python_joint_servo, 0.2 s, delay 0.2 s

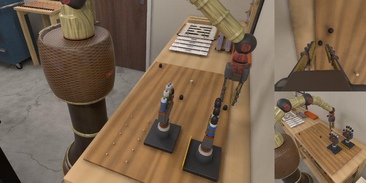R joints -8 61 21 47 0 51 90, 802 108 76, 0 0 -100, -99 -14 0, 34. Torso joints 416. Base. Camera 783 -794 693, -37 72 -58, 89 46 0
arm.servo_j([-0.136, 1.067, 0.361, 0.819, 0.005, 0.887, 1.566])
arm.gripper.move(0.034)
torso.move(0.416)
base.move(0.000, 0.000, 0.000)

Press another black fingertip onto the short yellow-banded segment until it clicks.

arm.servo_j([-0.135, 1.123, 0.357, 0.786, 0.005, 0.867, 1.565])
